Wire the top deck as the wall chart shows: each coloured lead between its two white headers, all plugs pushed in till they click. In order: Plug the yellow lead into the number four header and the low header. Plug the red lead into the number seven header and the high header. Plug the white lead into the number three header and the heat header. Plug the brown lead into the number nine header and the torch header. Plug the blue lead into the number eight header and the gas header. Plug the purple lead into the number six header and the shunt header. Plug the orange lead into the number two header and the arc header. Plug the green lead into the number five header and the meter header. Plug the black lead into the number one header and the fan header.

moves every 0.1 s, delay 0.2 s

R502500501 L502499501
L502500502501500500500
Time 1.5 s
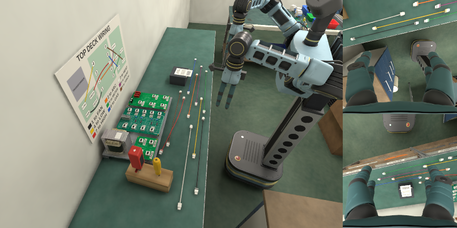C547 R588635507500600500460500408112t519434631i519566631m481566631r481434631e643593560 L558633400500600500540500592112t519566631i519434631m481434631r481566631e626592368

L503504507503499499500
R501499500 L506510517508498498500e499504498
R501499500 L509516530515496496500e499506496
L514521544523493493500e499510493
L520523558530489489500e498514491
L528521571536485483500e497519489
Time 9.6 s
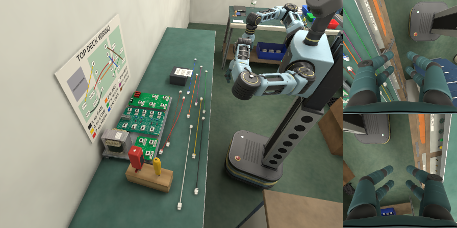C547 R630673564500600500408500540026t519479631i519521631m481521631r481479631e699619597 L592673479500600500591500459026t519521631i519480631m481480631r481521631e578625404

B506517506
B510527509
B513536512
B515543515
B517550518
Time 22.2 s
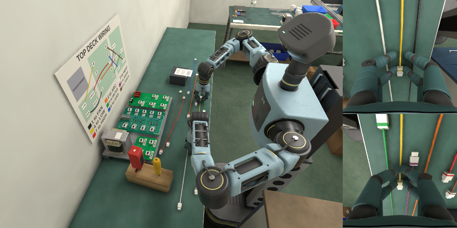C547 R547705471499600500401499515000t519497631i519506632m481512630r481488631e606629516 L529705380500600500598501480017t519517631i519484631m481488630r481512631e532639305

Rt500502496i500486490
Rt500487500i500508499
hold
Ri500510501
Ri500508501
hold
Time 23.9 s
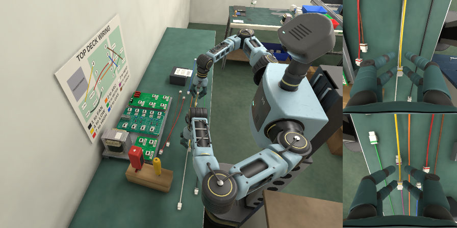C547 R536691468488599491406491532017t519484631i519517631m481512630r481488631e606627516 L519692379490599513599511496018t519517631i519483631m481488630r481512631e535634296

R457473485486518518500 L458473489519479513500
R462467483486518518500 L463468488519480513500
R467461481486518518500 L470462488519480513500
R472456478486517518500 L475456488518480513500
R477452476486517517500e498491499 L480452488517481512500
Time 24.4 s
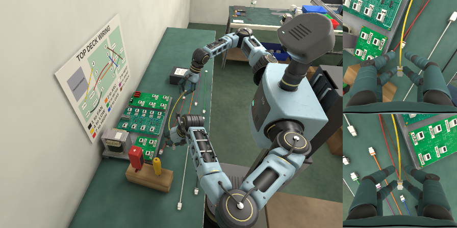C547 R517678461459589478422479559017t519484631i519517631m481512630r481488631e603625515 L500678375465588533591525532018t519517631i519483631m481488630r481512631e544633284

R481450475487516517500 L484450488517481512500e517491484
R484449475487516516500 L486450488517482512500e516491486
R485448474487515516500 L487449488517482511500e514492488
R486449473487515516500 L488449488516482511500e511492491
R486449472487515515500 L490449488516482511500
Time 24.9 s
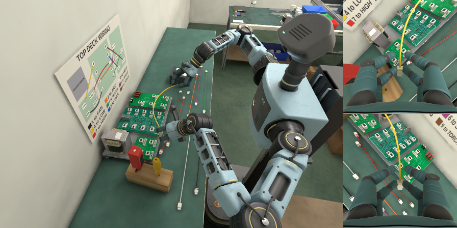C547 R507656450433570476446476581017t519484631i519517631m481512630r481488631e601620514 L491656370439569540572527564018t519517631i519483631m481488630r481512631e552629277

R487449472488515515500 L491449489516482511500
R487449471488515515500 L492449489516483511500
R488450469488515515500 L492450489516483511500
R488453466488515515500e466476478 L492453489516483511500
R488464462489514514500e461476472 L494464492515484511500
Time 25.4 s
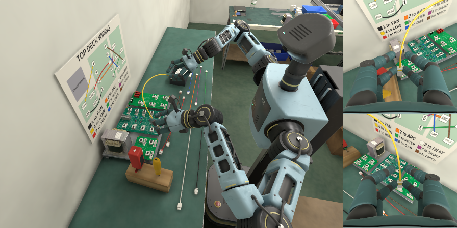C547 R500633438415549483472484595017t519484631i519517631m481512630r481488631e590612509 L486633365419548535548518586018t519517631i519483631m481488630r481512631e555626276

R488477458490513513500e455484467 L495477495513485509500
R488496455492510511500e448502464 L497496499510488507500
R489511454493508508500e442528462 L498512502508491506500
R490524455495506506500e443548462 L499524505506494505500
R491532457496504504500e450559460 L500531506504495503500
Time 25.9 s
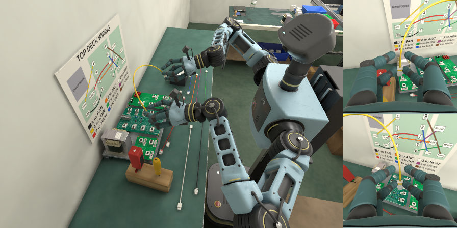C547 R494624419405532494492494600017t519484631i519517631m481512630r481488631e570609495 L483624362408531524527505596018t519517631i519483631m481488630r481512631e552627278

R488537462497504504500e461558460 L499535507503496502500
R485541468498504504500e472555464 L498539507503497502500e494510504
R480545477499504503500e483551469 L495543507502498502500e494522506
R476548485499503502500e491549476 L492545506e495531507
R473548494500503501500e498551482 L489546505501499501500e498538507
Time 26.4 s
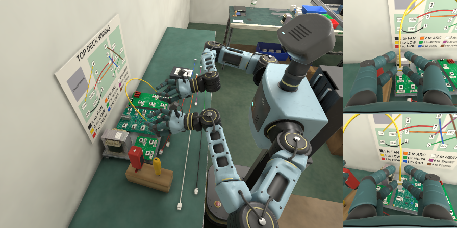C547 R487640403404527499499499600017t519484631i519517631m481512630r481488631e553633478 L481641365405526520520501598018t519517631i519483631m481488630r481512631e549633280

R471549500500503501500e505554485 L488546504e499535507
R470548505500503500500e509555485 L488545504e502535507
R469548507500503500500e513553483 L487545504e503535508
R466546508501503500500e514549480 L486543504e504535510
R463543509501503501500e514543475 L484540504e505534511
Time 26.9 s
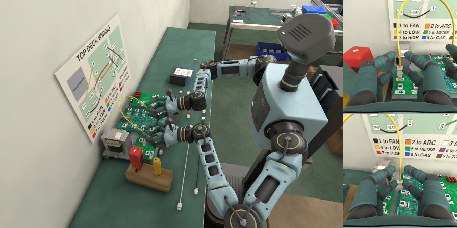C547 R473660401404526504504500600017t519484631i519517631m481512630r481488631e554655470 L475661367405525519520500598018t519517631i519483631m481488630r481512631e549649283

R454538511501504501500e511536466 L480535504e504533514
R446532512501505500500e507526456 L476529505e503531516
R442524513501506500500e500512449 L474520505e500526518
R445516512501505500500e493495450 L474511505e498521518
R457510510501504500500 L480504505e497515515
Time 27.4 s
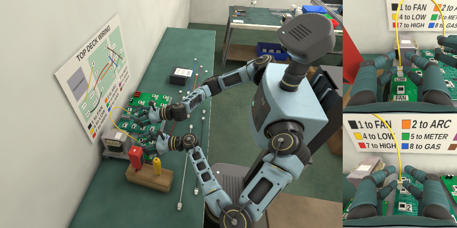C547 R451675405404526511512500599017t519484631i519517631m481512630r481488631e558669453 L465677368405525519519500598018t519517631i519483631m481488630r481512631e551663289

R471506508 L486501504500500500500e498510512
R485503506500501500500 L493499503
hold
hold
hold
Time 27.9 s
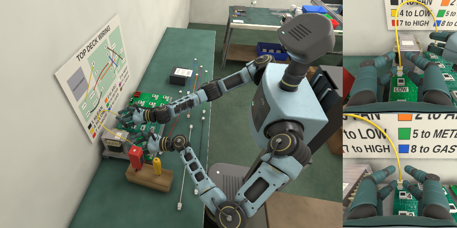C547 R437678408405526515516500599017t519484631i519517631m481512630r481488631e554663442 L459678369405526519519500598018t519517631i519483631m481488630r481512631e550667293

hold
hold
hold
R502499502 L502498502
hold
R502499502
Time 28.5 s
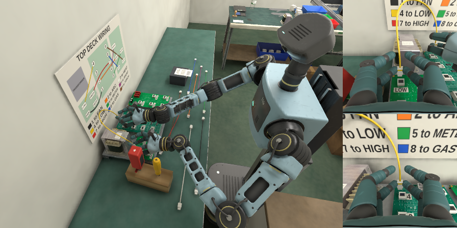C547 R437678408405526515516500599017t519484631i519517631m481512630r481488631e554663442 L459678369405526519519500598018t519517631i519483631m481488630r481512631e550667293

L501499501
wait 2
R503505502500501500500 L502505501e503507502
R504511503 L504511501500501500500e507513504
R505515504 L505515501e510516504
R504515504 L504515501e509514504
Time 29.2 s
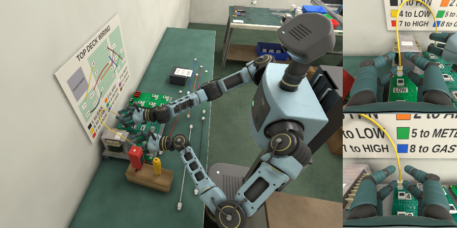C547 R438679409405526516516500599017t519484631i519517631m481512630r481488631e555664442 L459679370405526519520500598018t519517631i519483631m481488630r481512631e551669294

R503512503 L502511501e507511505
R501508502 L500508501e505510506
R499504502 L499505501e504509506
R499503501 L499504502e503508506
R500502501 Le504508506
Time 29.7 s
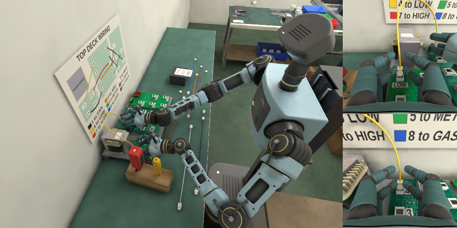C547 R438685410405526516516499599017t519484631i519517631m481512630r481488631e556666442 L460685370405526520520500598018t519517631i519483631m481488630r481512631e554674296

R501502501 L501502501
R502502501 L502502500e505508504
R504502500 L504502500e506508503
R505502500 L505501500e507508503
R505502500 L505501500e507507503
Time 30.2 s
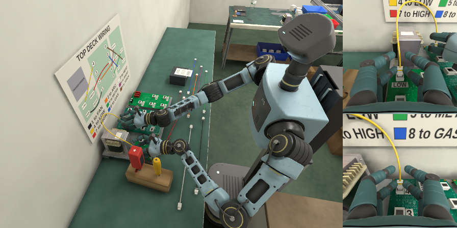C547 R438685410405525516516500599017t519484631i519517631m481512630r481488631e556666442 L460686370405525520520500598018t519517631i519483631m481488630r481513631e557677297

R505502501 L505501500e507507503
R505502501 L505502500e507507503
R504502501 L505502500e506507504
R503503501 L504503500e506507504
R503503501 Le504505503
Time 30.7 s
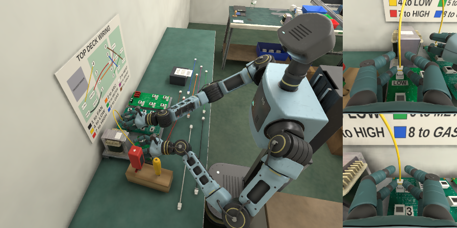C547 R439686409405525516516500599017t519484631i519517631m481512630r481488631e556667443 L461686370405525520520500598018t519517631i519483631m481489630r481513631e560680299

hold
hold
hold
R502505501 L502505501
R502507501 L502507501e504506504
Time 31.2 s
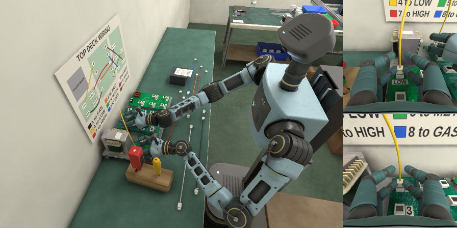C547 R440686409404525516516500599017t519484631i519517631m481512630r481488631e556667443 L461686370405525520520500598018t519517631i519483631m481489630r481513631e561681299

R501509501 L501509501e506508506
R501509501 L501509500e506508507
R500510502 L500511501e505506505
R500509501 L500509501e503504503
R500508501 Le501502502
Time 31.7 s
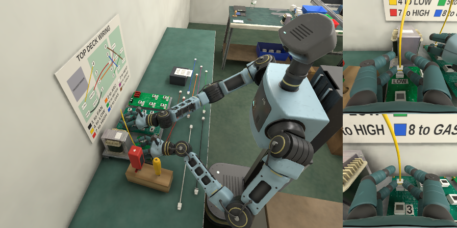C547 R440688409404525516516500599017t519484631i519517631m481512630r481488631e556667442 L461687370405524520520500598018t519517631i519483631m481489630r481513631e563684301

L499508501
R500504501 L500504501
R501500501 L501500500
hold
hold
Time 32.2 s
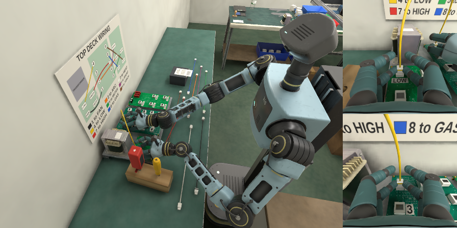C547 R440688409404525516516500599017t519484631i519517631m481512630r481488631e556667441 L461688370405524520520500598018t519517631i519483631m481488630r481512631e563684302

R502500501
hold
hold
hold
Rm500467479r500533478 Lm500534478r500465478
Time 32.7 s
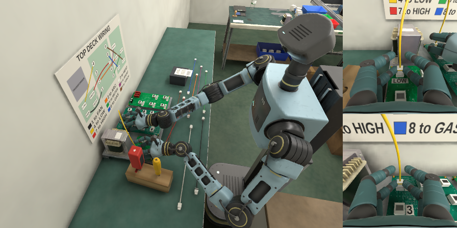C547 R439687409405525516516500599017t519484631i519517631m481512630r481488631e556667442 L461687370405525520520500598018t519517631i519483631m481488630r481513631e563684301

Rm500488495r500513495 Lm500513495r500487495
Rt500499500i500501500m500501500r500499500 Lt500501500i500499500m500499500r500501500
Rt500496500i500504500m500503500r500497500 Lt500504500i500496500m500497500r500503500
Ri500505500m500504500r500496500 Lm500496500r500504500
Ri500504500
L501499501i500498500
Rt500499500m500503500r500496500 Lm500496500r500503500
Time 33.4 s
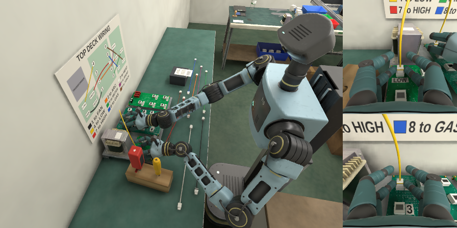C547 R439688409405526516516500599025t519480631i519521631m481516630r481484631e557667442 L461688370405526520520500598025t519521631i519480631m481484631r481517631e563684301

Rm500503500r500496500 Lm500496500r500503500
Rm500503501 Lm500496500
R501498501i500499500 L501497501r500502500
R502490501 L502490501
R502479501m500501500 L504478500m500499500
R503461501 L507461499
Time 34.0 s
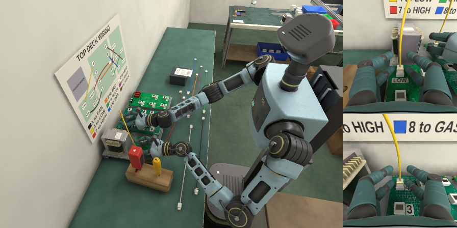C547 R439688409405526516516499599026t519479631i519521631m481520631r481480631e556667442 L461687370405526520520500598026t519521631i519479631m481480631r481520631e562684301

R503446500 L509447499e484485494
R504434500 L511435499e479481495
R504427500e488477506 L512427499e475479499
R504424500e487473503 L512424499e472479504
R505423500e486469500 L512422499e469477508
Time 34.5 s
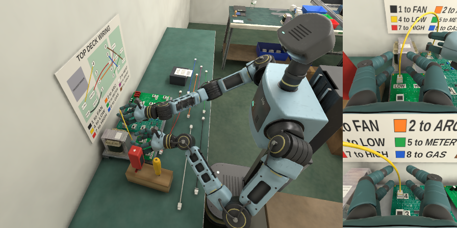C547 R440667409405526516516500599025t519479631i519521631m481521631r481479631e554662446 L464667369405526520520500598026t519521631i519479631m481479631r481521631e556678299

R505421499e487466496 L513422499e467474512
R506422500e488463494 L514422499e467470516
R508423500500500500500e490461492 L514423499e467467519
R513424499e492460492 L514424499499501500500e467463520
R524429497500499499500 L517429499e471461519
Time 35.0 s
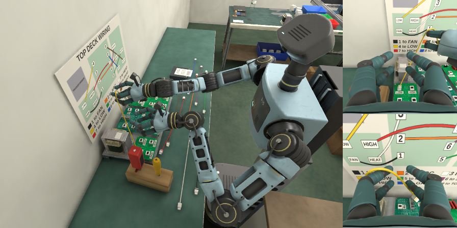C547 R442633409405526516516499599026t518478631i519521631m481521631r481479631e548648445 L469633368405526520520500598026t519521631i519479631m481479631r481521631e542666304

R536438495501499499500 L521439499498502499500
R551465492501498498500 L522465498498502499500
R561495489502497497500 L521494497497503498500
R565520490502496496500e506534516 L518519497495505497500
R563533493503495495500e508536517 L518531496493507496500
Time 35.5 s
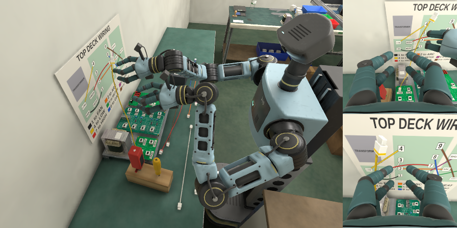C547 R456608406405527514514497599026t519479631i519521631m481521631r481479631e547642445 L477608367406528521523502597026t519521631i519479631m481479631r481521631e533653309

R557540500505493492500e510535521 L521538495490511493500
R549542507507490489500 L526539494486515490500
R539540514508488487500 L528538493483519488500
R531538519509487486500 L529535492480521487500
R524536522509487485500 L528533492479522486500e514499478
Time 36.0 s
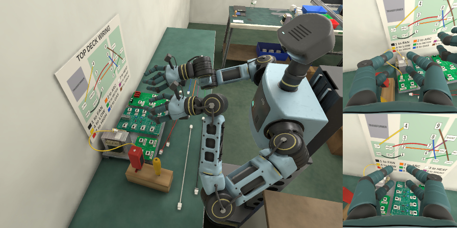C547 R482622405407536505501489599026t519479631i519521631m481521631r481479631e551657455 L487623365414540531539513591026t519521631i519479631m481479631r481521631e541660300

R519534523509486485500 L528532492479523485500e513490475
R515533524509486485500 L528531492479523485500e514479469
R513532525509486485500 L529530491479523485500e513474469
R512531525509486485500 L529530491478523485500e511472473
R512530526509485485500 L529530491478523485500e509474479
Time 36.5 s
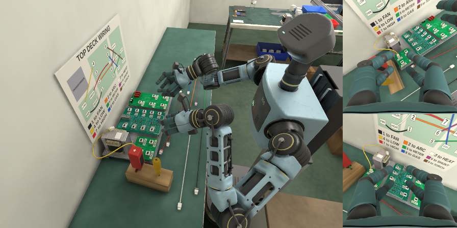C547 R491638414416554492477478595026t519479631i519521631m481521631r481479631e558665467 L499638361437567539570527566026t519521631i519479631m481479631r481521631e548655287

R512530527510485485500 L529530491479523485500e506477486
R513532528510484485500e515503525 L529531492479523484500e504479490
R514534529510484484500e517497533 L529533492479523484500e500485495
R515535532510483484500e519489540 L527534492479523485500e498487498
R517536535511483483500e521487540 L524535492481521486500e497490500
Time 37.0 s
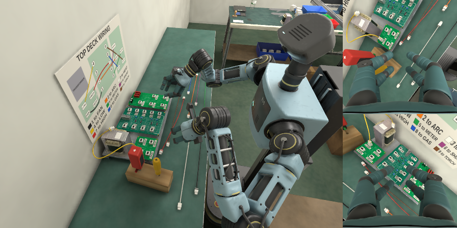C547 R497652426434573484450472582026t519479631i519521631m481521631r481479631e565667479 L513653357467590530593524528026t519521631i519479631m481479631r481521631e551645280

R518537537511482483500e522485538 L521535493483519488500e495494503
R519538538511482482500e522485533 L516534494485516490500e495498504
R520538540511482483500e521489527 L511532496488513492500e495500505
R521537541511483483500e520493521 L504530498491509494500e495503505
R521537541511483484500e519494518 L500529500494506496500
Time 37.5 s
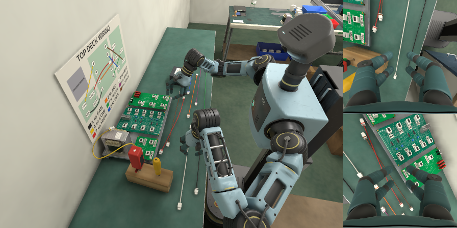C547 R504669441459590484423476560026t519479631i519521631m481521631r481479631e575661495 L522669354491599510599509494026t519521631i519479631m481479631r481521631e549643281

R522537541511483484500e519488519 L496528501496504497500
R522537542510484484500e517488517 L495528501497504498500
R521534540510485485500 L495526501497503498500
R519531536509486486500 L496523501497503499500
R515524527507489489500 L497517501498502499500
